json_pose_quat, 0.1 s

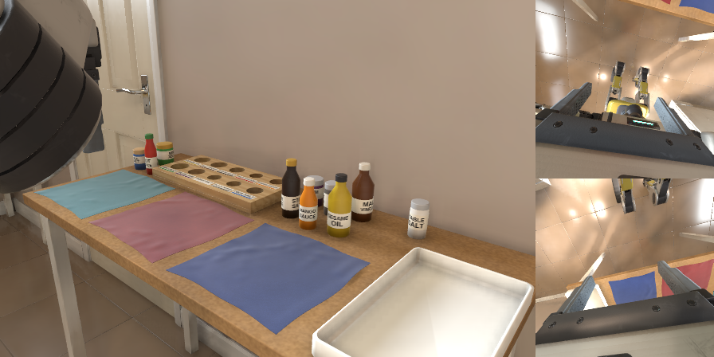R 352 -197 316, 0 0 -100, 0 100 0, 110. L 259 102 376, 0 0 -100, 0 -100 0, 110. Base. Camera 159 -691 426, 69 65 -33, 69 -73 0
{"right": {"position": [0.352, -0.197, 0.316], "rotation": [0.000, 0.000, 1.000, 0.001], "gripper": 0.110}, "left": {"position": [0.259, 0.102, 0.376], "rotation": [0.001, 1.000, 0.001, 0.000], "gripper": 0.110}, "base": [0.000, 0.000, 0.000]}

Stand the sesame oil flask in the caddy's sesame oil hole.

{"right": {"rotation": [0.000, 0.000, 1.000, 0.000]}, "left": {"position": [0.260, 0.102, 0.376]}, "base": [0.009, 0.000, 0.037]}
